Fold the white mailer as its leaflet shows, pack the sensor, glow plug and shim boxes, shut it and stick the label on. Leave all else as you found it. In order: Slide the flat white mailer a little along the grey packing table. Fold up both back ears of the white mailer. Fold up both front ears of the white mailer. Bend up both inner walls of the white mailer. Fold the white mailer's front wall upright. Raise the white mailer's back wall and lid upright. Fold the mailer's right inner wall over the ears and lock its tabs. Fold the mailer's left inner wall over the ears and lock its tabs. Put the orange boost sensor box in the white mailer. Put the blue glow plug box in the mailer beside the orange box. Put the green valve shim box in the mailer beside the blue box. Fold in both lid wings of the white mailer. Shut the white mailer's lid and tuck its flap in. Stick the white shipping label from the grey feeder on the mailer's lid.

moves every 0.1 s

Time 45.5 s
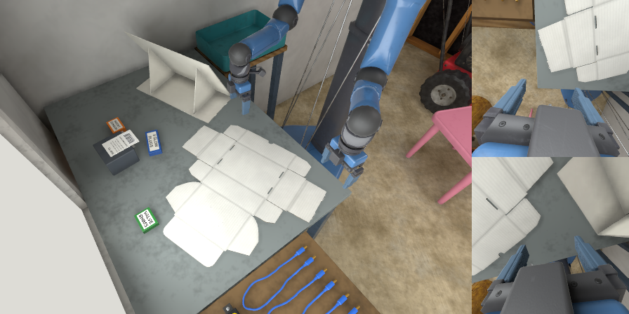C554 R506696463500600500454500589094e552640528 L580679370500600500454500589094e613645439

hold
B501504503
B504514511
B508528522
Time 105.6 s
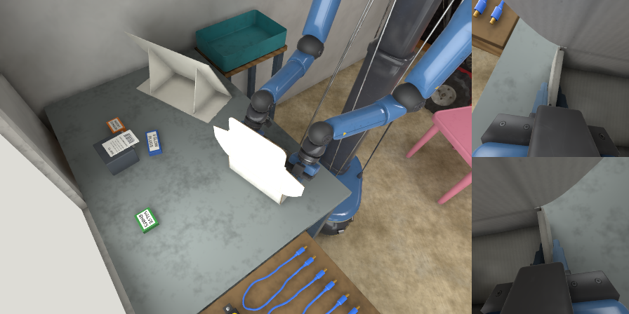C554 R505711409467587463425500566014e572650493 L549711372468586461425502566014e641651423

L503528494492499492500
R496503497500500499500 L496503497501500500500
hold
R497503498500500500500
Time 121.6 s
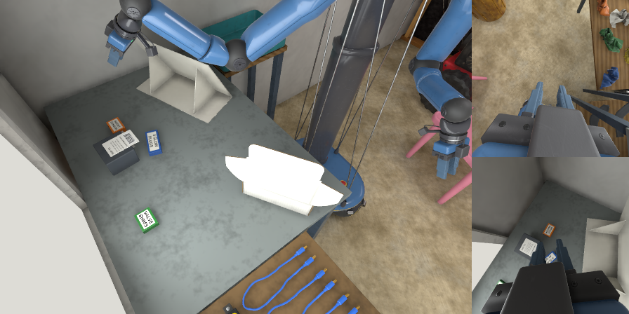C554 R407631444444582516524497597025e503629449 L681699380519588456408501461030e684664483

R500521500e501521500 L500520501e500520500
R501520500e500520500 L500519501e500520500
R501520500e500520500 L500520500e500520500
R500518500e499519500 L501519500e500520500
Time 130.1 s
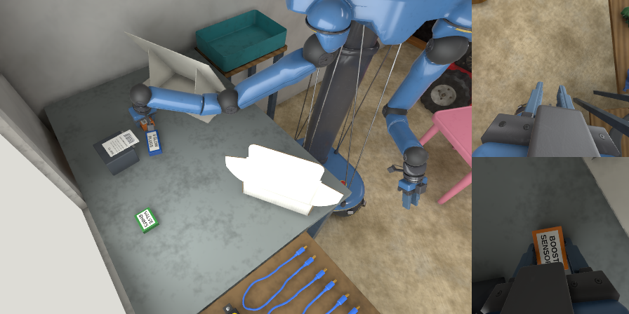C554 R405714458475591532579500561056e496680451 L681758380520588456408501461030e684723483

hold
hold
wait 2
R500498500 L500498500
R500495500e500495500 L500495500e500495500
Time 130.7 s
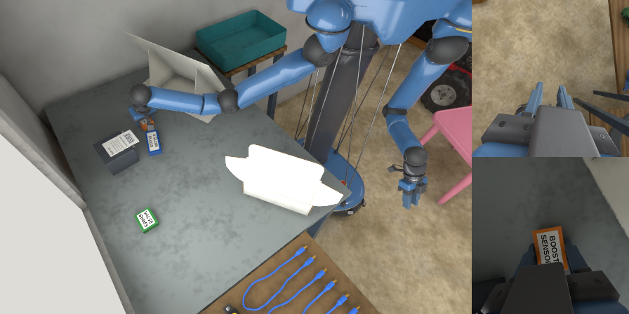C554 R405713458475591532579500561055e496680451 L681757380520588456408501461030e684723482

R501489500e500490500 L500490500e500489500
R501484500e500485500 L500485500e500484500
R500480501e500481500 L500481500e500481500
R500476501e499478500 L500476500e500480499
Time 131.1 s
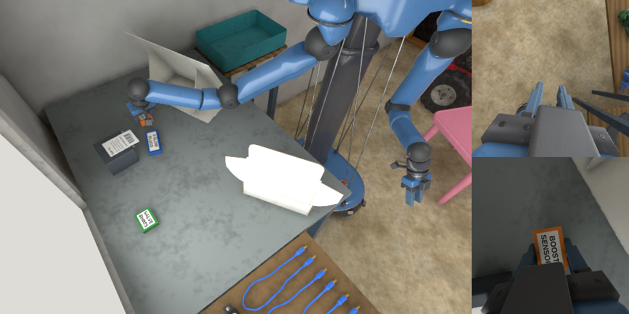C554 R405706458475591532579500561055e496673452 L681749380520588456408501461030e684717482

R500473500e499478500 L501474500e500480499
R500476500e499479499 L501477500e500480500
R500480500e500480500 L500480500e500480500
R500481500e500481500 L500481500e500480500
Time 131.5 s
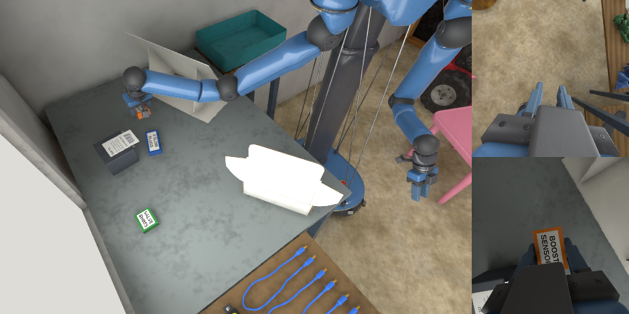C554 R405696458475591532579500561055e496664451 L681740380519588456408501460030e684708482

R500481500e500481500 L500481500e500480500
R500480500e500480500 L500480500e500480500
R501479500e500480500 L500479500e500480500
R501479500e500480500 L500481500e500480501
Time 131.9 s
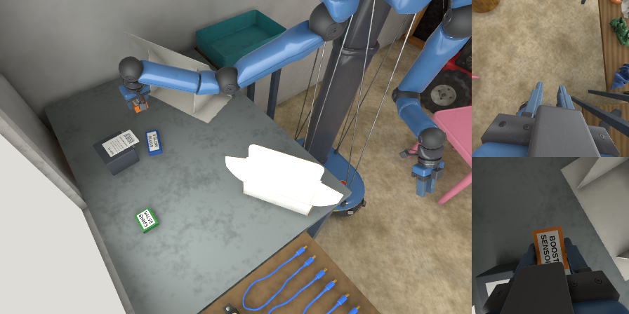C554 R405687458475591532579500561055e496655451 L681731380520588456408501461030e684699482

R500480500e500480500 L500481500e500480501
R500480500e500480500 L500480501e500480500
R500480500e500481500 L500481500e500480500
R500481500e500481500 L501481500e500480500
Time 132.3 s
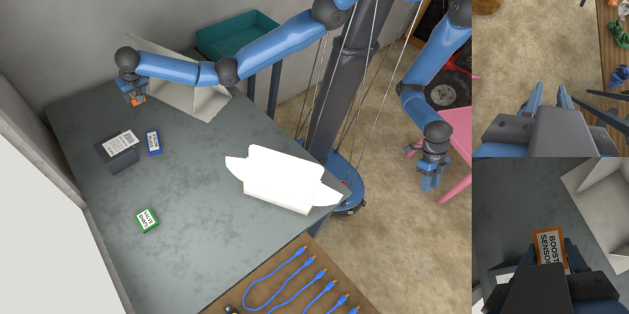C554 R405678458475591532579500561055e496646451 L681721380520588456408501461030e684690482

R500480500e500480500 L501479500e500480500
R501478500e500480500 L500479500e500480500
R501479500e500480500 L500480500e500480500
R500481500e500480500 L500481500e500480500
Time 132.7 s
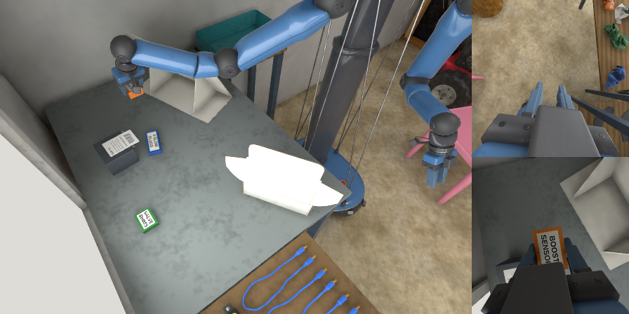C554 R405669458475591532579500561055e496637451 L681712380519588456408501461030e684681482

R500481500e500480500 L500481500e500480500
R500481500e500481500 L500482500e500480501
R500486500e501482500 L500486500e500480502
R500492500e501489500 L500492501e500487502
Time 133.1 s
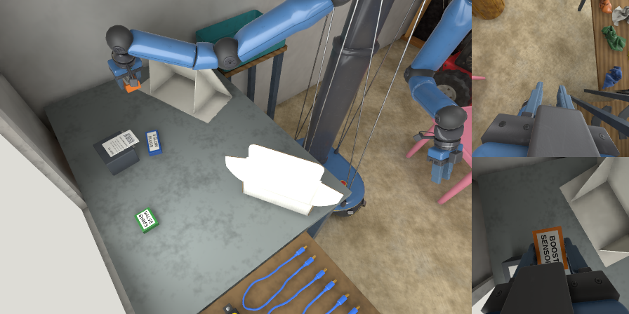C554 R405662458475591532579500561055e496628451 L681705380519588456408501461030e684672482

Le500495501
hold
R500498500
hold
hold
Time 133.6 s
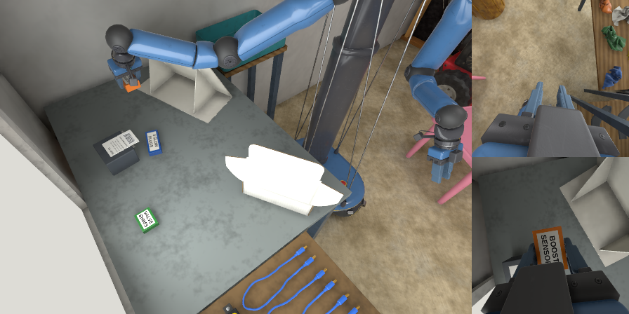C554 R405661458475591532579500561055e496627451 L681705380520588456408501461030e684671483

R508500496500497500500 L501499500
R517502491500493500500
R529505484500488500500
R540507477500484500500
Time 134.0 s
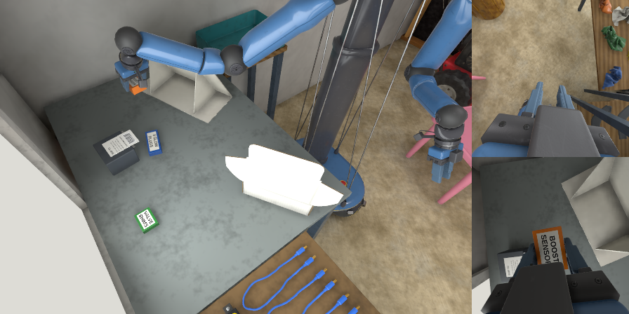C554 R410662455473591530574500567055e503637451 L681705380520588456408501460030e684671483

R546508473501482500500
R548508472501481500500
R549509472500480499500
R549510472500480499500
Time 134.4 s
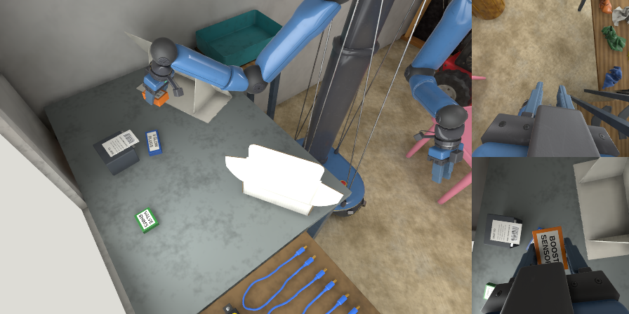C554 R433666441464591520549500587055e521654449 L681705380520588456408501460030e684671483

R549510472500480499500
R549509472500480499500
R549509471500480499500
R549509471500480500500
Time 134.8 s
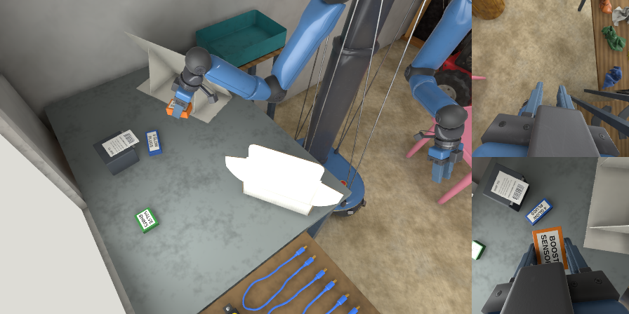C554 R455671429460591508520500598055e538664449 L681705380520588456408501460030e684671483

R549509471500480500500
R550510471500480499500
R550510471500479499500
R550509471500479499500
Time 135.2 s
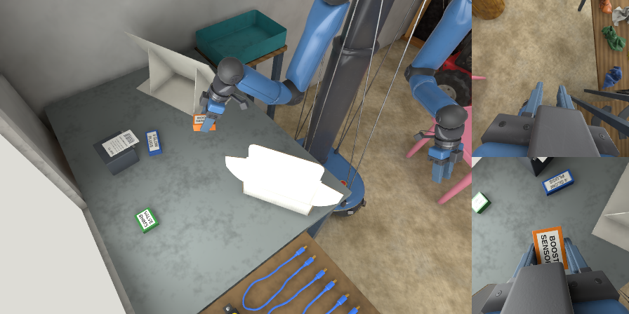C554 R477675416459591496489500599055e555669453 L681705380520588456408501460030e684671483

R550509471500480500500
R550510470499480500500
R550510470499480499500
R550509471500479499500
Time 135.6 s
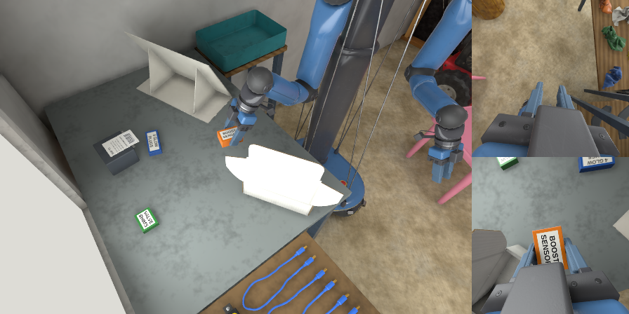C554 R500679404462591484460500592055e568672459 L681705380520588456408501460030e684671483

R551509471500479499500
R551510471500480499500
R551510471500480500500
R552509471499479500500
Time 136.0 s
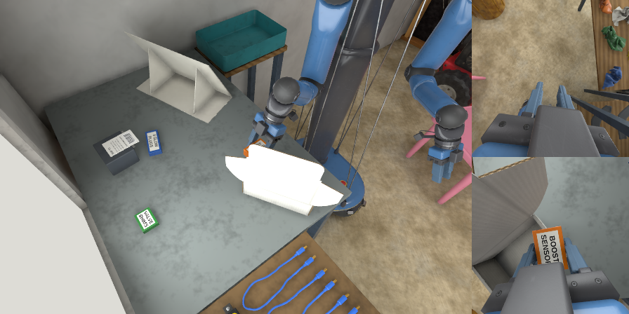C554 R522683392469591474434499575055e574672465 L681705380520588456408501460030e684671483

R552509470499479499500
R551510471500480499500
R550509472500480499500
R547509475500481499500
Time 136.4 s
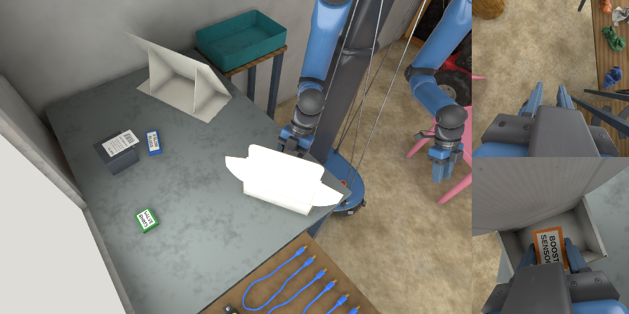C554 R545687379479591466414499551055e574672467 L681705380520588456408501461030e684671483

R535506480500486499500
R523504487500491499500
R512502493
hold
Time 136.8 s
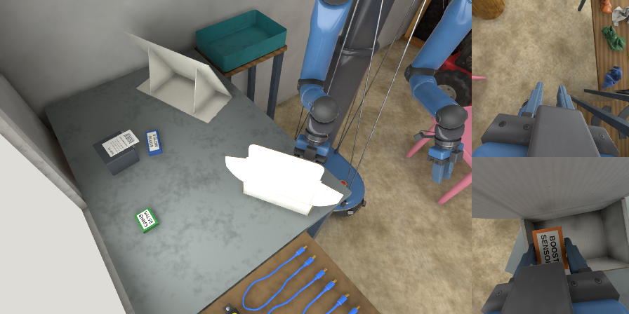C554 R556689374484592463407500538055e574672466 L681705380519588456408501461030e684671483

hold
hold
R500514500
R500529500500499500500
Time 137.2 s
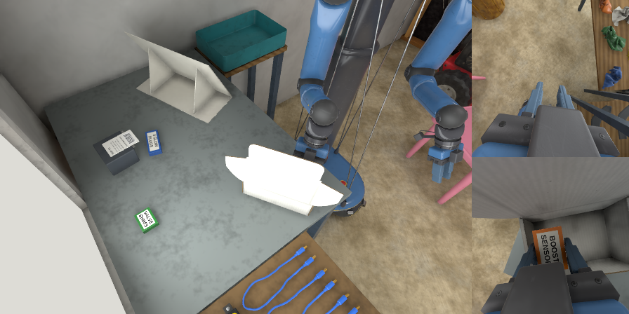C554 R556692373485592463407500538055e574672467 L681705380519588456408501461030e684671483

R500536500
R500537500
R500533501
R500526501
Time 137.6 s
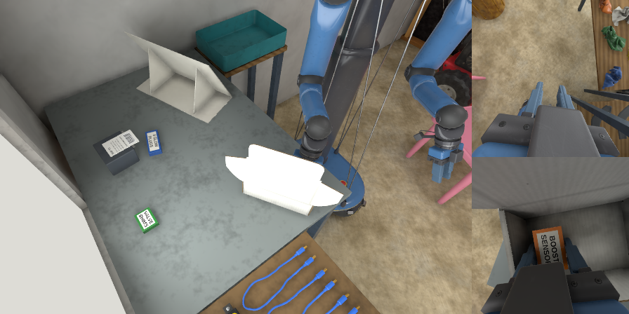C554 R556709373485592463407500537055e575672472 L681705380519588456408501461030e684671483

R500517501
R500510500499500500510
R500505500500500500505
hold
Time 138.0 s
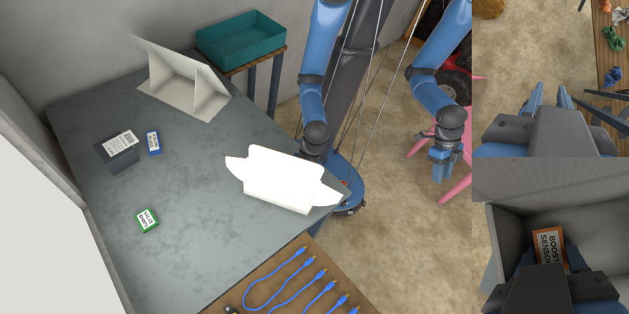C554 R556713373485591462407500537055e575672474 L681705380519588456408501461030e684671483

hold
hold
hold
hold
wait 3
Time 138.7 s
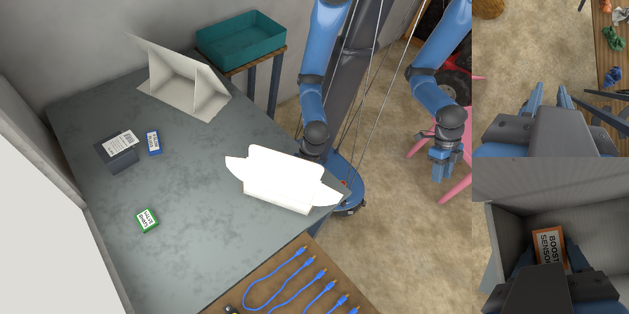C554 R556713373485592463407500537060e575672474 L681705380519588456408501461030e684671483

R500491500
R500480500
R500466500
R497456501
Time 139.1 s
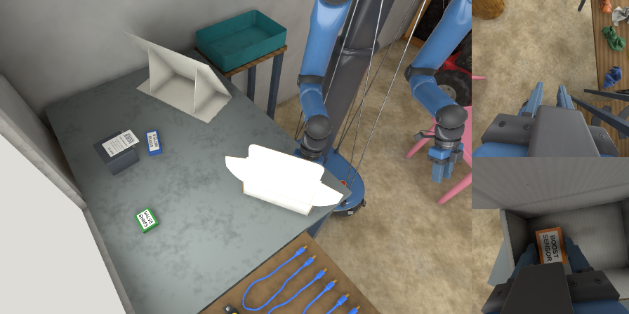C554 R556704373485591462407500537060e574672472 L681705380519588456408501461030e684671483

R486457505500499501500
R474465510500498502500
R459476517501497503500
R447485522502497503500
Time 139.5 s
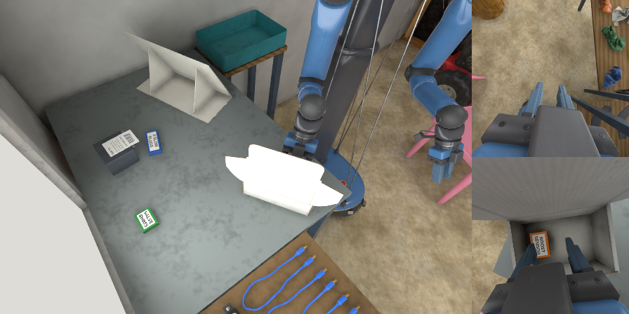C554 R545689378484591462406497534060e575672468 L681705380519588456408501461030e684671483

R443489524502497502500
R442490524502497502503
R441491524
R441491524501499501500
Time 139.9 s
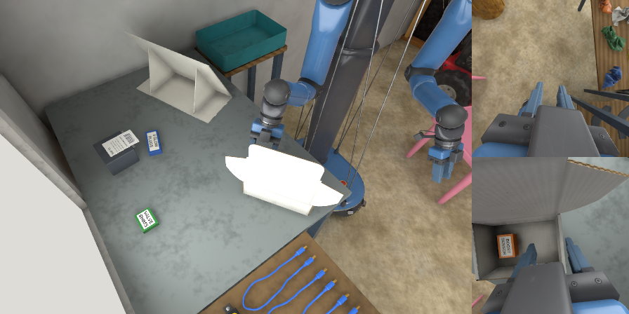C554 R522684387484592463405495530060e572672462 L681705380519588456408501461030e684671483

R441491524501499501500
R441490524501499501504
R441490524501498502500
R441490524501498503505
